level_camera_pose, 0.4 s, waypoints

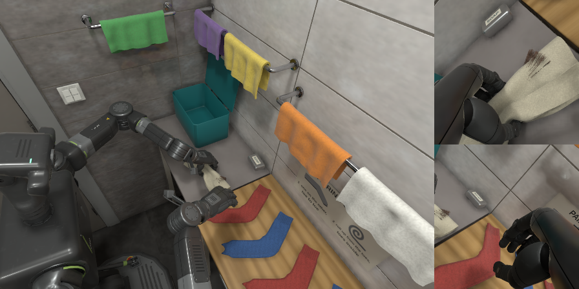R 14 759 437, 23 94 26, 64 -35 68, 21, tips 15 29 124, 21 64 125, 4 65 125, -13 65 121, -28 67 109. L -45 899 675, 1 100 3, -90 2 -44, 34, tips 16 -24 124, 21 -72 125, 4 -74 125, -13 -73 122, -28 -70 109. Base. Camera 1755, 0 73 69, 100 0 0
R504690359523594526564465568021t500500500i500500500m500500500r500500500l500500500 L489725419501600503410502456034t500500500i500500500m500500500r500500500l500500500 B500500500

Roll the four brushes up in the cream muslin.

R504690359523594526564465568022t500501500i500501500r500500501 L488725419500600503410502456018t500495499i500503499m500502500r500501500
